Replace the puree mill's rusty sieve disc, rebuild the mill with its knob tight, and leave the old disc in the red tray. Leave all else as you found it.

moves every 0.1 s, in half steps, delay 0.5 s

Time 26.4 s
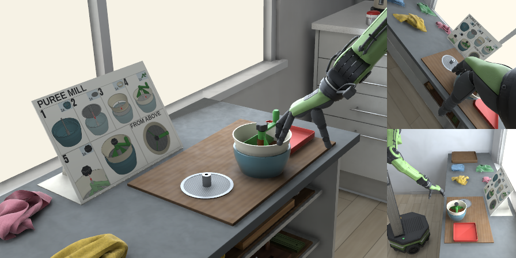C523 R561647571500600500404500529096t515488623i521606624m504606625r487607622e629542556

hold
R493496501503500499500
R483490503510500498500
R466480507516504499500
R449468510524510500500
R432450515530518502500
R418430516532526508500
R413416518529534513500
R416410521523540517500
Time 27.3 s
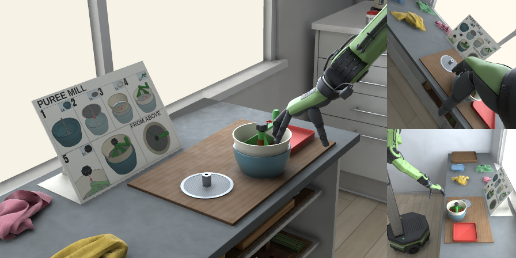C523 R557645573501600507405499530096t515488623i521606624m504606625r487607622e628542557

R419412524514544522500
R418412526509544524500
R416412530502546525500
R416412534496546524500
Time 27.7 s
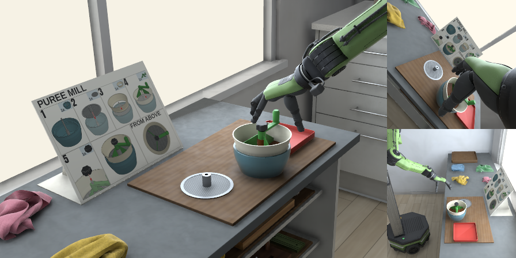C523 R540630577499596529413485546096t515488623i521606624m504606625r487607622e626549555

R416412539490544522500
R417412542484542517500
R420412541479538512500
R425412540475532506500
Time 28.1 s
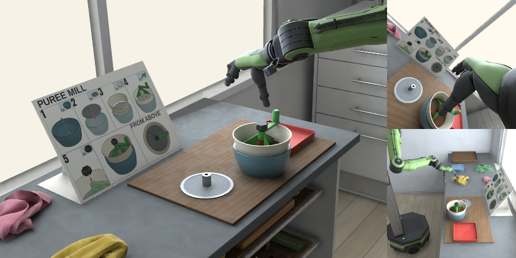C523 R522611583494593536437469571096t515488623i521606624m504606625r487607622e616570548

R436414539471526500500
R452422533472518494500
R469434525475512493500
R484454517483506494500
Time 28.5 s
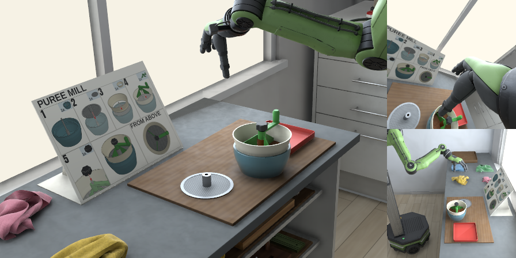C523 R502590591493597523470476592096t515488623i521606624m504606625r487607622e584580544

R494474508490502498500
R498488504
R500496500500500500500
R500500500500500500500
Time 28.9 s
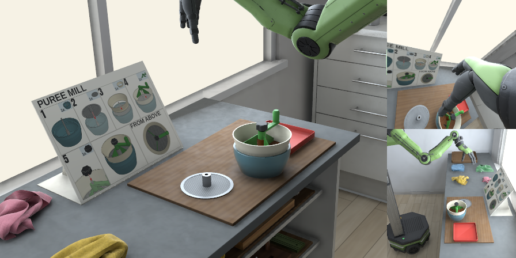C523 R492576597498600505481495598096t515488623i521606624m504606625r487607622e557568545

hold
hold
B500500497
B502500487
